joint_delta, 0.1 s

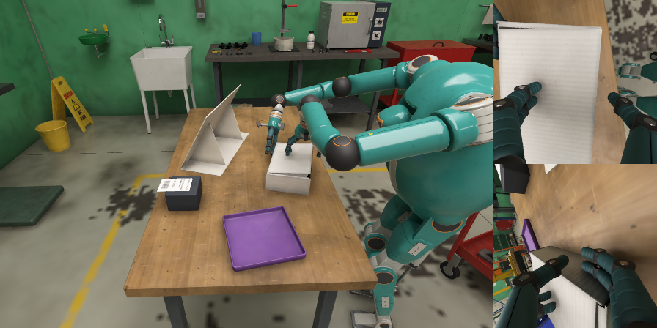R joints 69 37 -57 53 116 -63 105, 594 -71 864, 4 73 -68, -3 -68 -73, 18, tips 0 -18 146, 12 17 147, -12 17 147. L joints 76 33 -62 96 78 -82 75, 441 -17 900, 2 -24 -97, -100 -1 -1, 103, tips 0 59 145, 12 -57 147, -12 -65 145. Torso joints 482. Base. Camera 414 1014 1495, 21 -81 -54, -97 -24 -2

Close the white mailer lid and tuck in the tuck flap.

R499503500506499504505499t500500500i500500500m500498500 L515499504517528463527496t500501501i500500500m500509502 B500500500
